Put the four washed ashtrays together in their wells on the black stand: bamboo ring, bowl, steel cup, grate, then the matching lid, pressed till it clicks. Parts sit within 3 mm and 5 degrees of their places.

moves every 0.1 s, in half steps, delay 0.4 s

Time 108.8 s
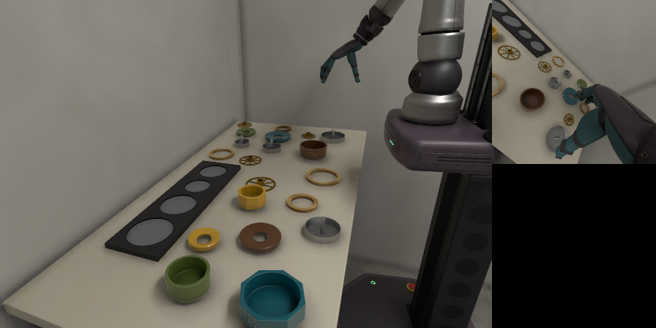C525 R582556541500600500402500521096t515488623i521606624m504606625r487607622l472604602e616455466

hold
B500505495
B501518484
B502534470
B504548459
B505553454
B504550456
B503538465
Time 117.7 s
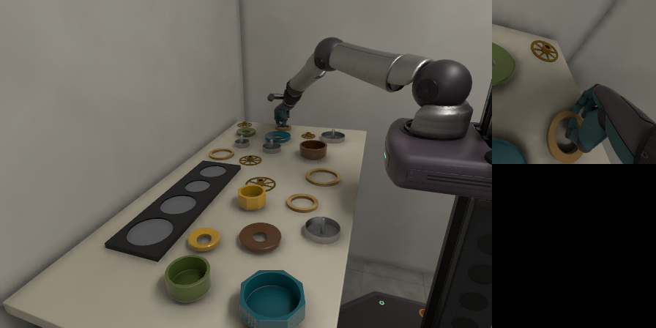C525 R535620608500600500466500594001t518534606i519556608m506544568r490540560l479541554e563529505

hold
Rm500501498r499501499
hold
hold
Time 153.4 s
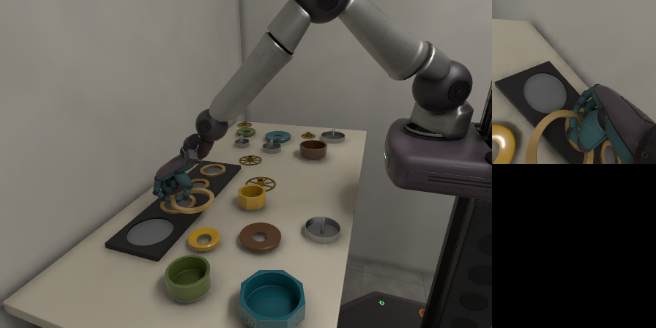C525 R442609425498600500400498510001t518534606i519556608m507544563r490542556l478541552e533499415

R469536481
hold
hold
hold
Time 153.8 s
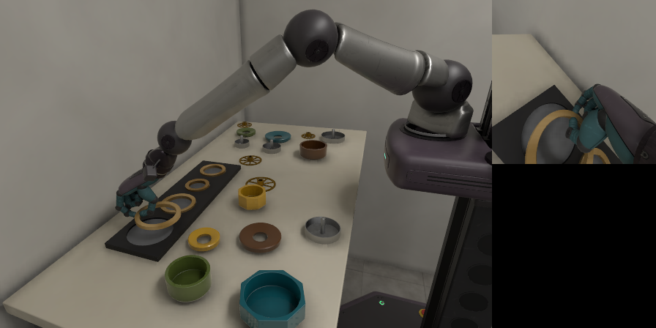C525 R424613415498600500400498507001t518534606i519556608m507544563r490542556l478541552e528517407

hold
hold
hold
hold
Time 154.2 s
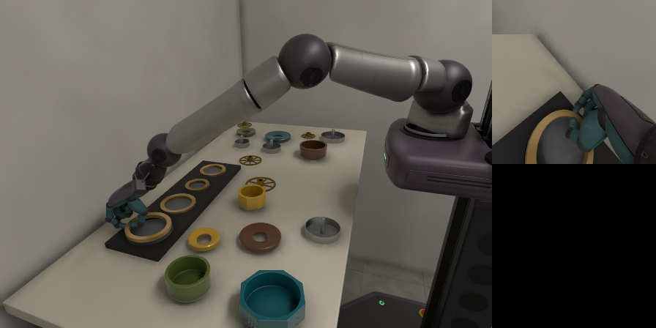C525 R421617413497600500400497507001t518534606i519556608m507544563r490542556l478541552e527521407

R503496503
R503496505
hold
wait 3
R504500501499500502500
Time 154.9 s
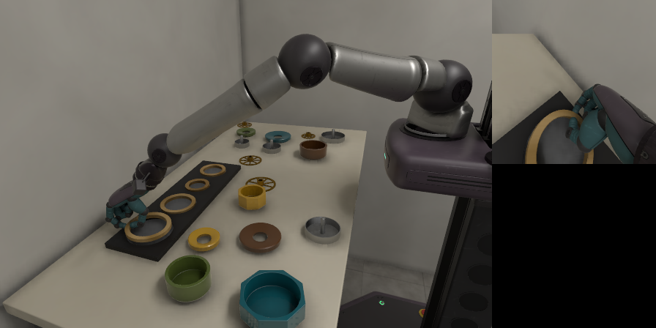C525 R421617413497600500400497507001t518534606i519556608m507544563r490542556l478541552e526521407

R504504501497500505500
R504508501
R504510501
R504510501499500502500
R504508501
hold
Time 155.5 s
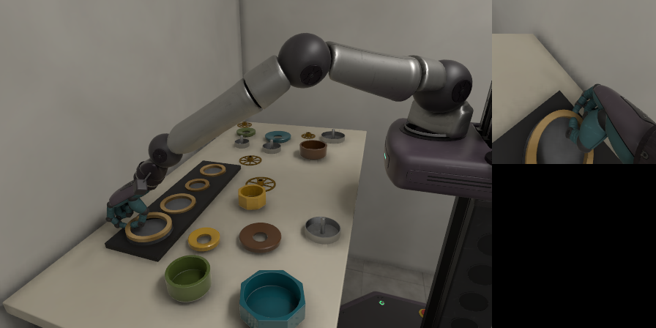C525 R421618414496600500400496507001t518534606i519556608m507544563r490542556l478541552e526520408

hold
hold
hold
hold
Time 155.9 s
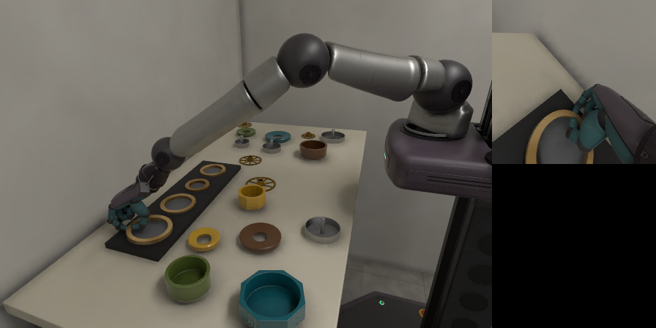C525 R421619414495600499400495507001t518534606i519556608m507544563r490542556l478541552e526521408

R502498500
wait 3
Rt500503499i500496499r500501500l500500499
Rt500501500i500499500l500501500
Rt500499500i500501500r500499500l500500501
Rt500497500i500504499r500499500l500500501
Rt500495500i500506499
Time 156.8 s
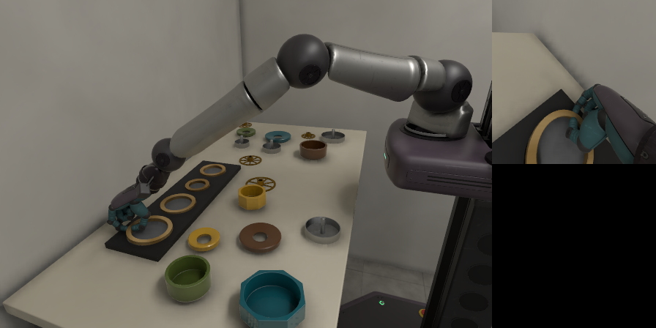C525 R421619413495600499400495507001t518534606i518556608m507544563r490542556l478541551e526521408

Rt500493502i499508500m500499505r500500502l500500502
Rt500497500i499505500m500500506r500499506l501498505
Rm500500506l501499504
Rt500502499m500500506
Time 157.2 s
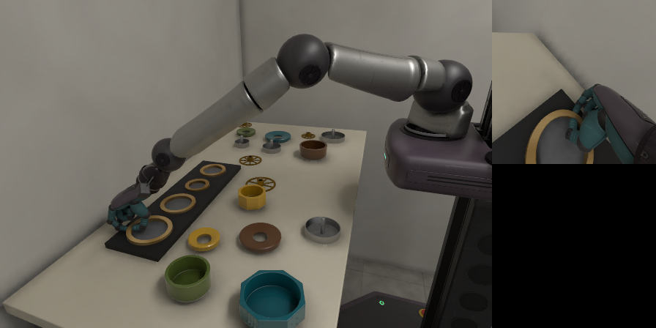C525 R421620413495600499400495507005t518531606i519560607m507544563r490541556l478541552e526521408

R502496500m500499505r500500502l500500502
R502492500r500500502
R502468501m500500502r500500502e508486490
R502440501r500500502l501500501
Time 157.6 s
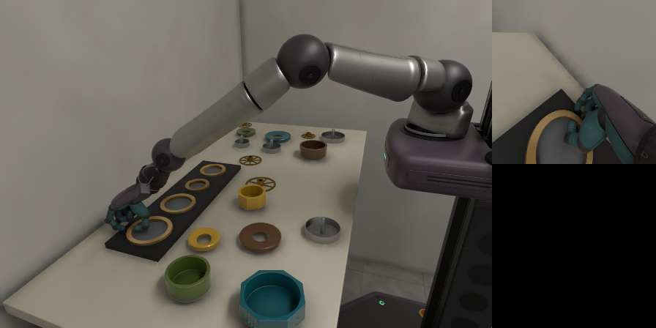C525 R421620413495600499400495507011t518528606i518565607m507544570r490540562l478540556e526521408

R504408501r500500502l501500501
R502388501
R504394501l500499501
R502412501
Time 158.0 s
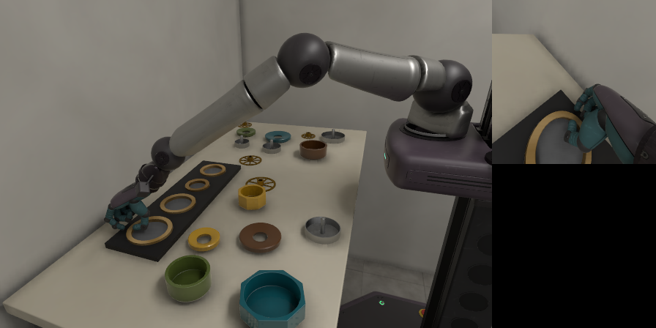C525 R421615413495600499400495507009t518530606i518565607m507543574r490540565l478540558e527519407

R504442501
hold
hold
hold
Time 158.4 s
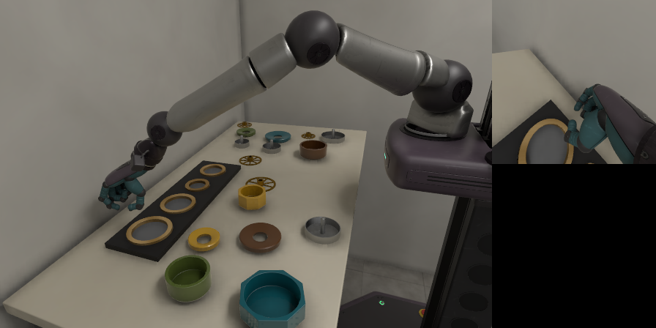C525 R421601413494600499400494507009t517530606i518565607m507543574r490540566l478539559e530510406

hold
hold
Rt500495506i499508505m499501505r500500501
Rt500476515i497526509m498512523r500499512l501499506
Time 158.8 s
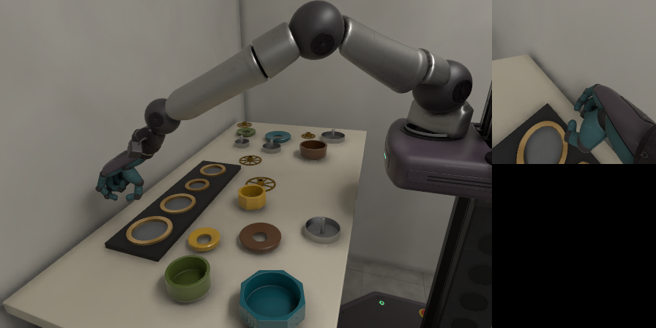C525 R421597413495600499400495507009t517530606i518565607m507543574r490540566l478539559e531508406

Rt499453512i499549505m496546540r497523541l500506528
Rt497444497i500551496m497577530r494565546l495539545
Rt497458488i502537491m498575510r495589523l489579524
Rt498478486i506519492m501547494r500569499l491580495
Rt500492492m502517493r503533489
Rr503510494l500514488
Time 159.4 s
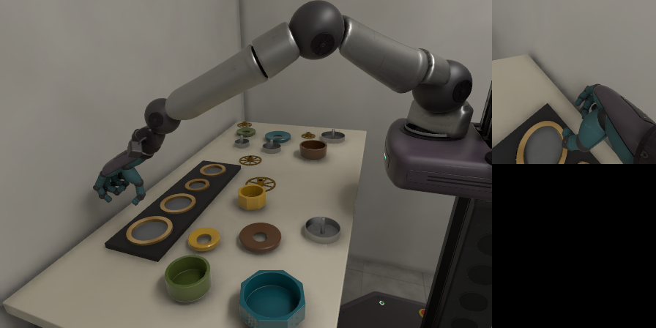C525 R421597413495600499400495507073t517497622i515602617m504568609r489547595l477538578e531508406

R506498499t500503503i501494506m500493506r501495505l503497504
R525500484500496500500t500512509i500488509m500489509r500490509l502496504
R551500465500492502500t500506505i500498501m500499500r500494505
R581502443500484502500t500500501i500495504m500496503r500496503l501498502
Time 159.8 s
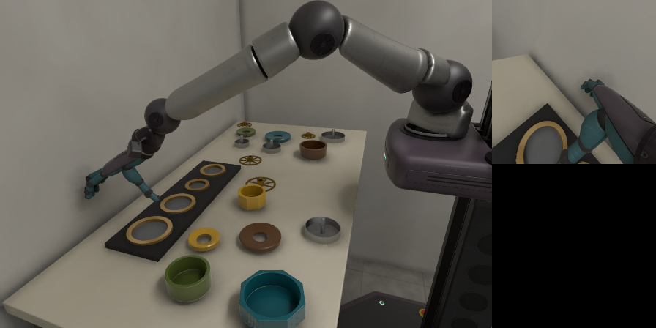C525 R421597413495600499400495507096t515464607i521629607m504630609r487629606l469623586e531508406

R604502429499478502500t500499500i500497503m500496503r500497502
R618506419499472502500t500501501i500495504m500496504
R625506415499468502500t500504502i500497502m500497503l500497503
R627506413499466504500t500504502m500499501l500498502
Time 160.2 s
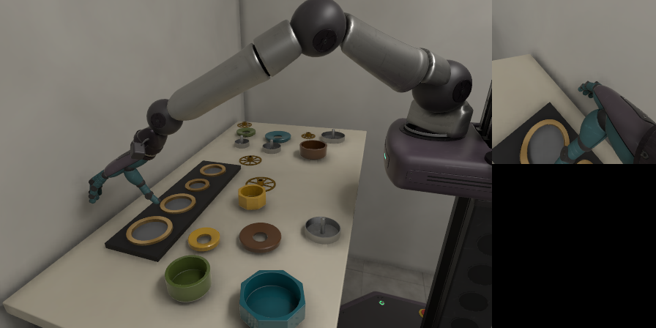C525 R425597410494600499400494505096t515472613i521623613m504624613r488622612l471619590e534503405

R626506411499462504500t500502501i500499500m500499500
R627506413499460504500t500503501i500497501m500498500
R627504413499460504500t500501501i500499500m500499500
R626504411499458504500t500502501i500499501
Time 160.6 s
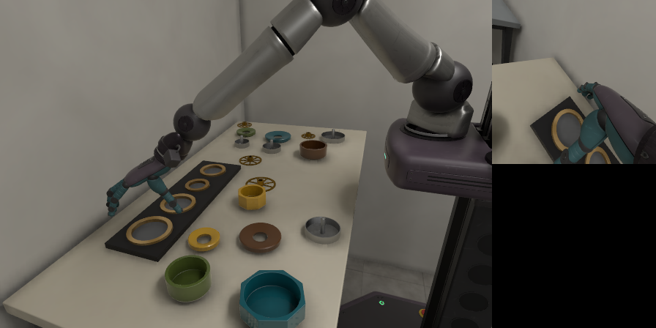C525 R443599398493600497401493491096t515473614i521618617m504620618r488619614l472616593e541489410

R626504411499458504500t500500501i500502499m500501500
R624504411499460502500
R625506413499460502500
R625506413499462502500t500500499
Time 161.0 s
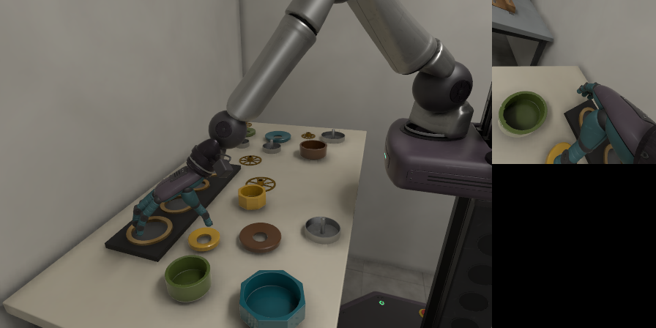C525 R462600384491599496405490470096t515476616i521616617m504618618r488619614l472616594e544483421

R625508413499464502500e502498501
R621508416499470502500e503500487
R615510422499474502500
R597512435499480502500
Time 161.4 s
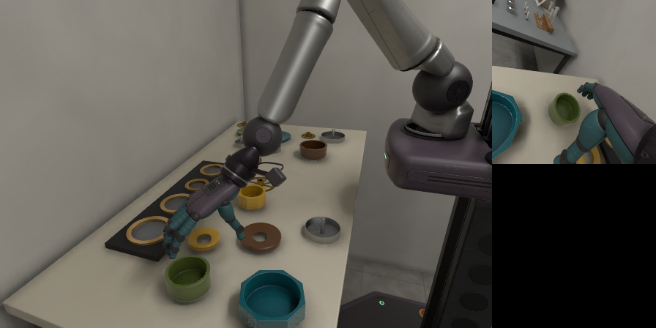C525 R481601370490599493414488450096t515476617i521618616m504619618r488619614l472616594e546480425

R576514450499486502500
R548512470
R527506485500496500500
R511502495
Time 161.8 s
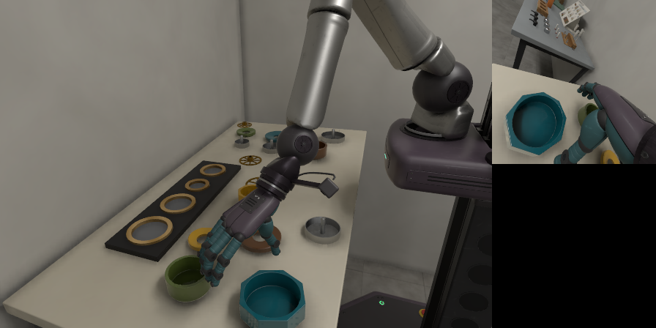C525 R499602357490599491423486437096t515476616i521618616m504619618r488619614l472616594e546480422

hold
hold
hold
hold
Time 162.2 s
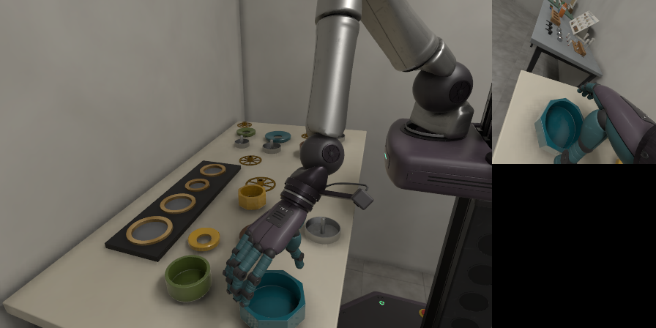C525 R507604352489599491427486434096t515476616i521618616m504619618r488619614l472616594e546481419

R502514501
R504530501
R504546501
R504552501
R504548501
R502538501
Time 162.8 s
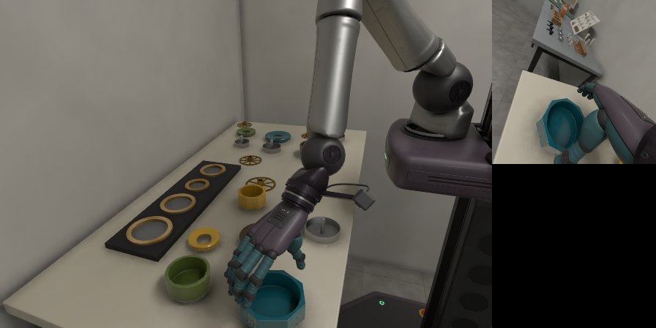C525 R507606352490599491427486433096t515476616i521618616m504619618r488619614l472616594e545482419

R502524501
hold
hold
Rt500501502i500496503m500495503r500495503l500496503
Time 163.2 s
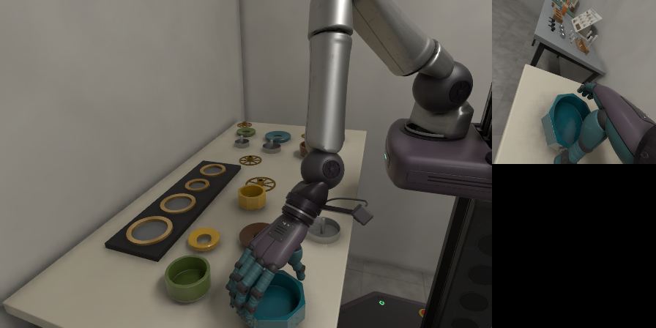C525 R507613352490599491427486433096t515476616i521618616m504619618r488619614l472616594e539489418

Rt500504503
Ri500495503m500495503r500495503l500496504
Rt500504502i500499500m500496503r500496503l500494505
Rt500498499m500496503r500496503
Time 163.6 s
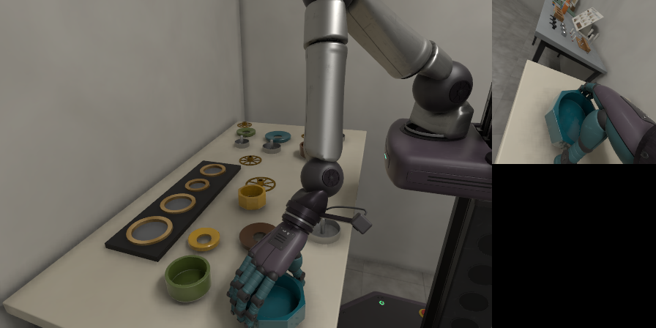C525 R507615352490599491427486433096t515476616i521618616m504619618r488619615l472616594e538490418

Rm500495503r500495503
Ri500501500m500494503r500500499l500494504
Rm500498501r500501499
Rt500511504i500496502m500498500r500498501l501500500
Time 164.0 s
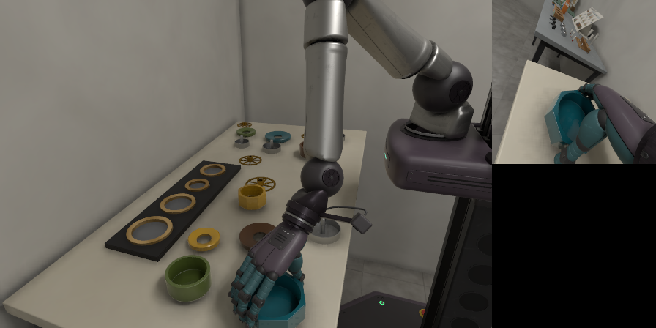C525 R507615352490599491427486433096t515479618i521615618m504612623r488613619l472608600e538490418

Rt500522507i500490504m500495500r500498501l500502498
Rt501530507i499486504m500491500r500496501
Rt501524505i499487504m500489501r500494502l500501499
Rt500523504i500484505m500485502l500499501
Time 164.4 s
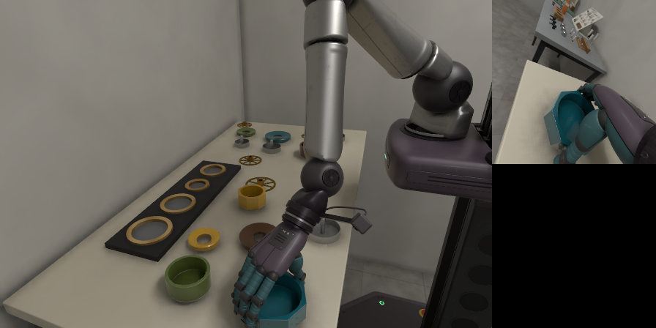C525 R507615352490599491427486433096t515476617i521616618m504609624r488612619l472603603e538490418

Rt499522504
Rt498521504r501493502
R504494501t497521503i500483505
R502488501
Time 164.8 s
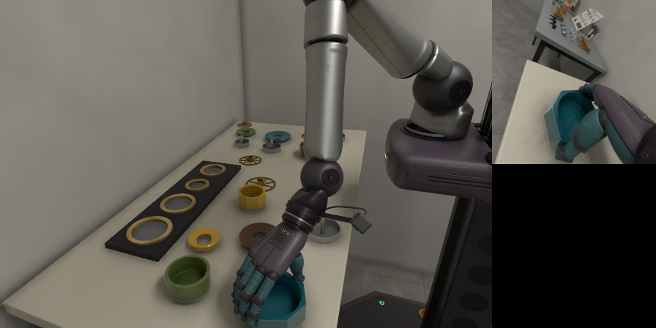C525 R507615352490599491427487433096t517487621i521613619m504610624r487611620l472605601e539490418

R502476501
R500466500
R502462500t496520503
R502464501
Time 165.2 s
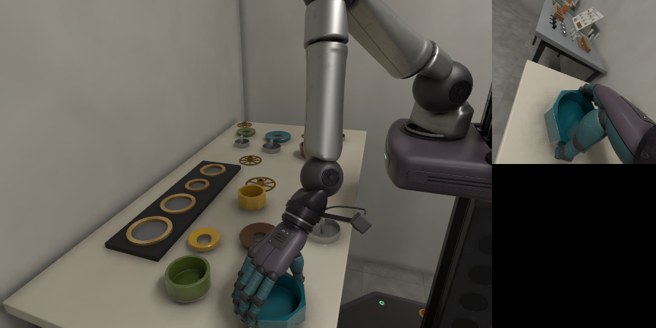C525 R507615352490599491427487433096t517487621i521613619m504610624r487611620l472604603e539490418

R502474501
R502484501t495519503m501484503
R502490501
hold
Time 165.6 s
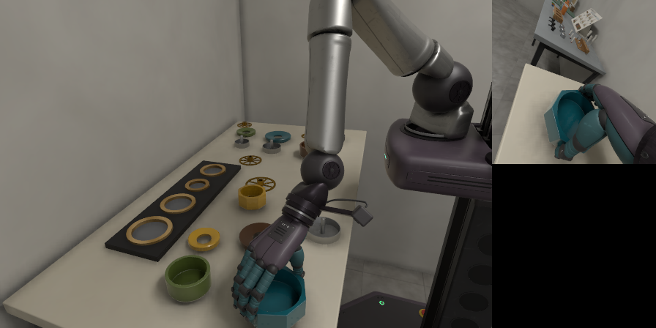C525 R507611352490599491427486433096t517488622i521614619m504610624r487611620l472604603e542486419

Rt494519502i501482506m501483502
hold
R500492502
R494474508500502500500
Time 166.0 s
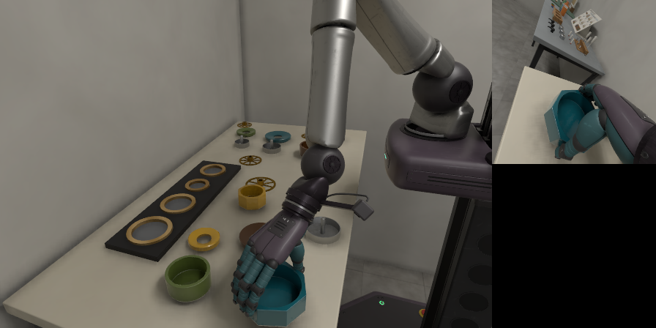C525 R507609352490599491427486433096t516487622i521614619m504610624r488611619l472604603e543485419

R480454519500504500500
R454442540500510500500t494517502i500480506r500491503
R429444561500514502500
R408456578500520502500
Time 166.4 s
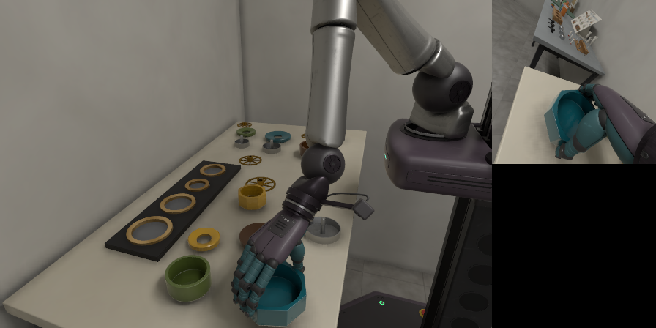C525 R507608352490599491427486434096t516488622i521615619m504611624r488612619l472604603e543484419

R396470588500526500500
R391484593500530500500t493516501r501490503
R391492593500534500500
R391496593500536502500
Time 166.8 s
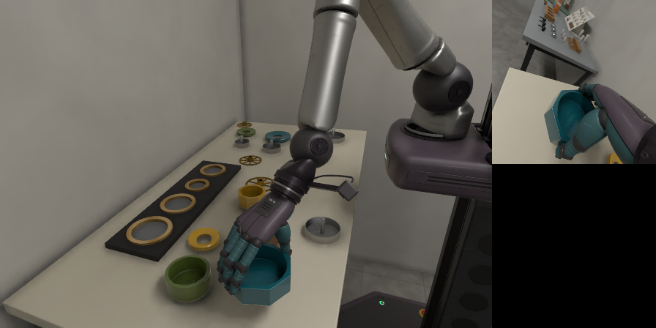C525 R497601360489599492422486438096t515488622i521615619m504611624r488612619l472604603e548479424

R389496593500536502500
R389496593500536502500t495516501i500479506m501482502
R389498593500536502500
R389498593500536502500
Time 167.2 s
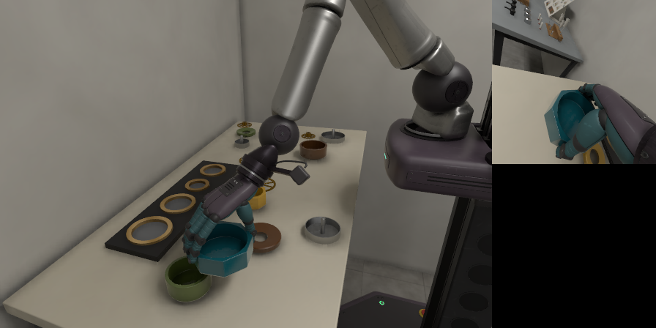C525 R478599376488599494412487455096t515489622i521615619m504611624r488612619l472604603e546480427

R389498593500536502500
R391502593500534502500
R391506593500530502500t496516502i500478506r500489503
R398518587500526502500
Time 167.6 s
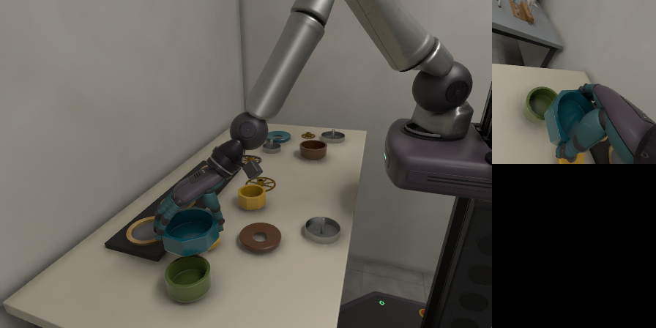C525 R462600388487599496405486470096t515489622i522614619m504611624r488612619l472604603e544483425

R406528579500522502500
R431538561
R454542540500510502500
R477530524
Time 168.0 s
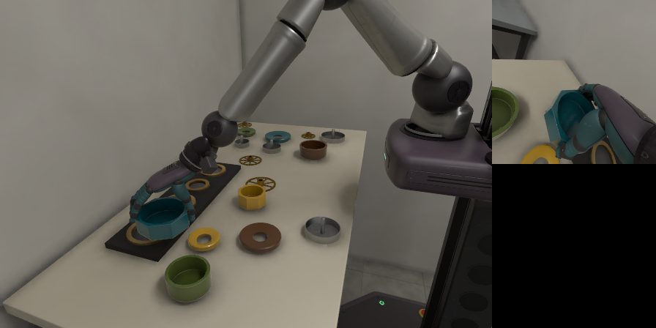C525 R443602404486599498402486488096t516488622i522614619m504611624r488611619l472604603e539489421

hold
R499502504
R502498501
hold
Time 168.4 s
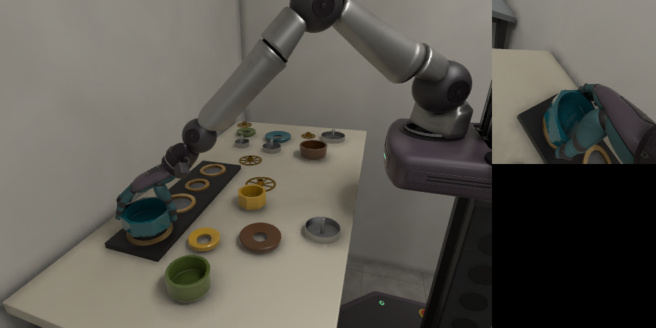C525 R435608410486599499401486494096t516488622i522614619m504611624r488611619l472604603e533498420

hold
R502500501
R502502501
R502508501
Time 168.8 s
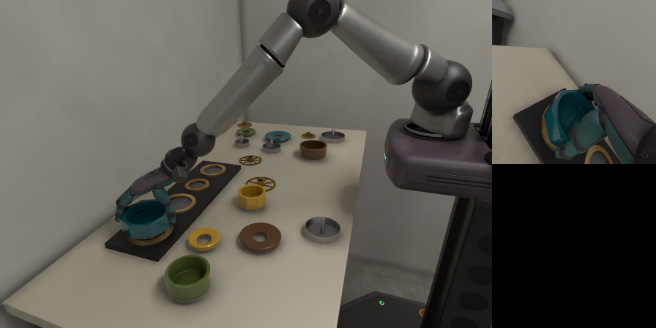C525 R435609411486599499401486494096t516488622i522614619m504611624r488611619l472604603e532499421

R502508501
R502510501
R502508501
R502506501
hold
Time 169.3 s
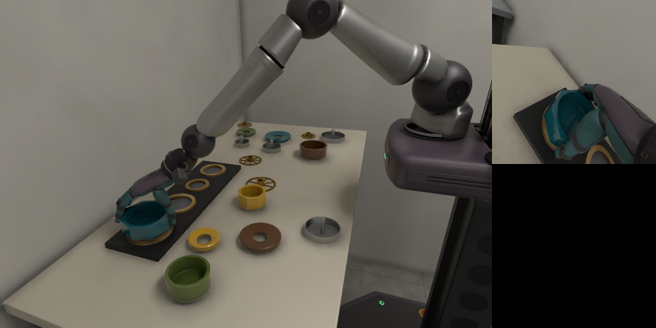C525 R435610411486599499401486494096t516488622i522614619m504611624r488611619l472604603e532500421

hold
R505504503
hold
hold
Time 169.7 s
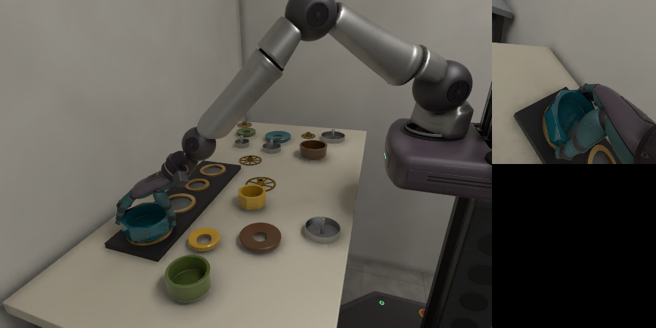C525 R435611411485599499401485494096t516488622i522614619m504611624r488611619l472604603e531501421

hold
R507498502
R507500502t497512502i500484505m501487502r500493502
Rt499504501i500495502m500496501r500497501
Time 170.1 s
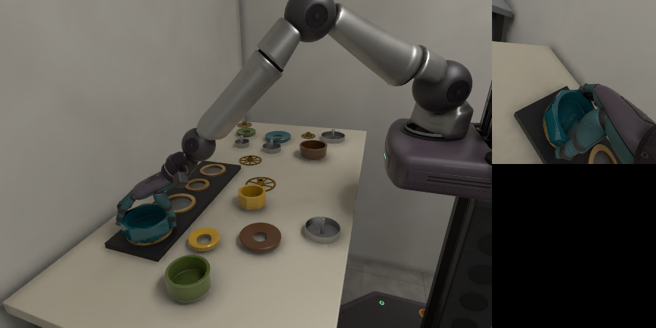C525 R435612411486599499401486494096t516488622i521614619m504611624r488611619l472604603e531501421

R505498503t500499499i500501499m500501499r500501499l500501499
Rt499497498i500503498m500503498r500503498l500503498
R502492501t499495497i500503497m500503497r500503498l500505497
R500468500i500502498
R499442496t500498499
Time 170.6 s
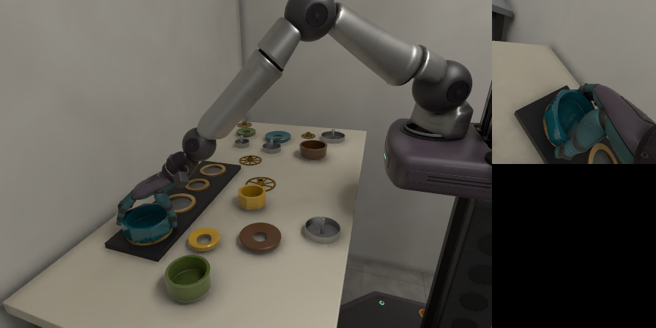C525 R435612411486599499401486494096t517487622i521617617m504613624r488613618l472604602e531501422

R505428488500498500500t500498499i500498502m500503498r500501499l500503497
R517430475t499501502i500496503m500493503r500494503l500496503
R538448447500492498500i500490507m500493503r500495503
R560468419499488496500t499503502i500489507r500495503
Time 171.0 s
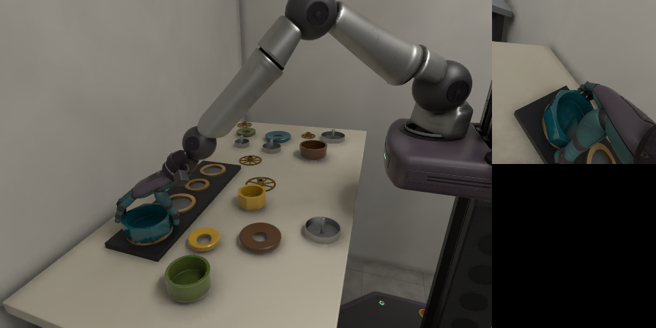C525 R435609411486599499401486494096t516483619i521619615m504615621r488616617l472609599e532499421

R577488396501482496500t500505502i500492505m500496502r500496503
R587502386500478494500t500504502m500500501r500496502
R590512381502476493500t500507502i500497501m500499501
R590516381500476494500t500500501m500498501
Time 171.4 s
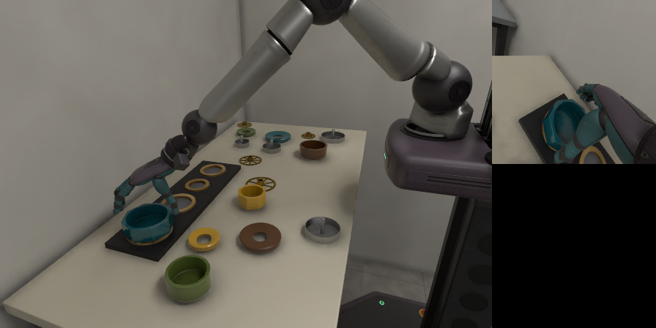C525 R439600405487599499401487491096t515483621i521611621m504609624r488611619l472604602e538492416

R588518381500478494500t500506501i500496501
R586518388500480494500t500514503i499493503m500495501
R573516406501484496500t500499500i500501500m499500500
R558512426501488496500m500501500
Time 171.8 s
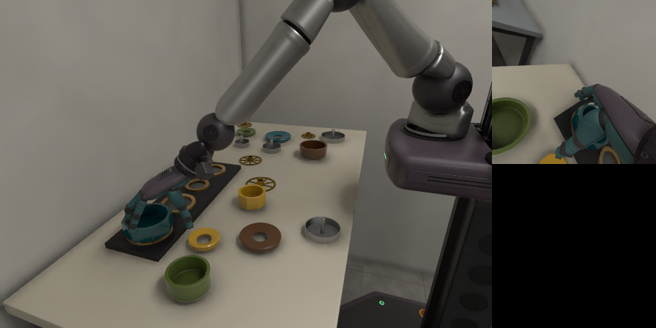C525 R452601386490599498403490479096t515489623i521605624m504608625r488607621l472604603e543488409

R536506454
hold
hold
hold
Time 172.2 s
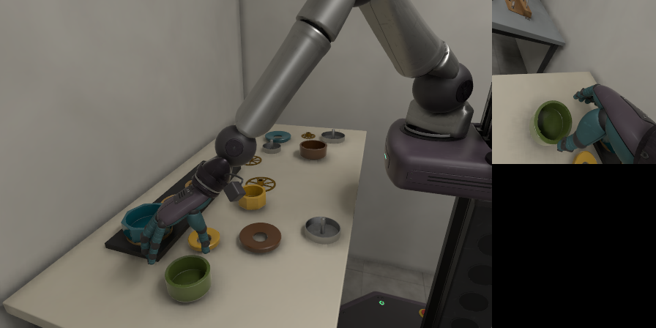C525 R464604370493600498405493470096t515492624i521605625m504606625r488607621l472604603e547486402

hold
R504512501
R504526501
R504542501
R502548501e467532514
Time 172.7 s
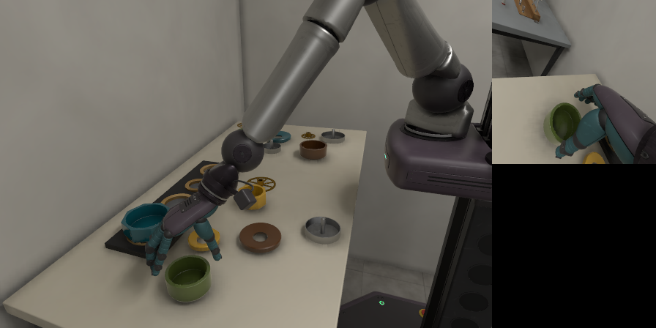C525 R466604367494600498405493469096t515488623i521606624m504606625r488607621l472604603e548486400

R500544502e468530514
R502534501e474526513
R502520501e485516506
Re492510502
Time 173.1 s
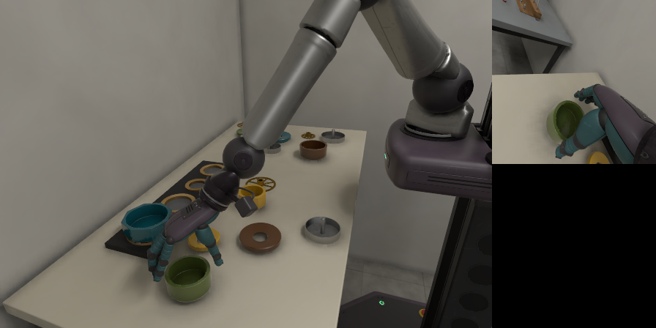C525 R467609367494600498405494469096t515488623i521606624m504606625r488607621l472604603e545489400

R502502501
Rt500510501i500495501m500494500r500495500l500495503
Rt500517501i500489501m500488500r500488500l500491505
Rr500487500l501491505
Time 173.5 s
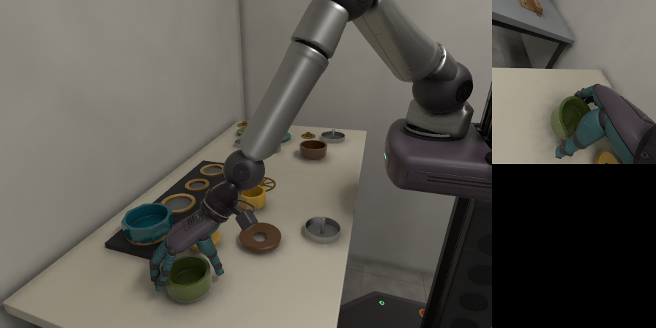C525 R467614367494600498405494469096t515488623i521606624m504606625r488607621l472604603e542492402

Rt500507500i500501500m500489500r500487500l501490504
Rt500506501i500498501m500499500r500496500l500498501
Rt500516501i499490502m500496500r500498500
Rt500527500i499482502m500494500
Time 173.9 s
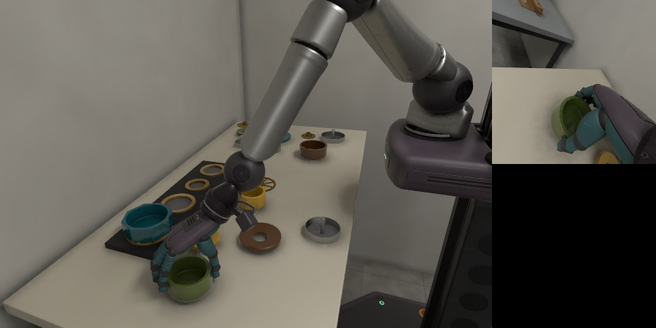C525 R467614367494600498405494469083t515500624i521598625m504598625r488595621l472595607e541493402

Rt500530499m500493500r500497500
Rm500492500
Rr500496501
hold
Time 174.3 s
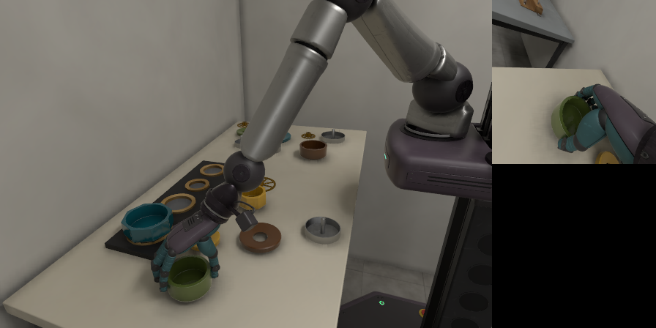C525 R467614367494600498405494469082t515500624i521597626m504597625r488593621l472593608e541493402

R502492501
R502486501
R502474501
R502466501
R502464500
R502466501
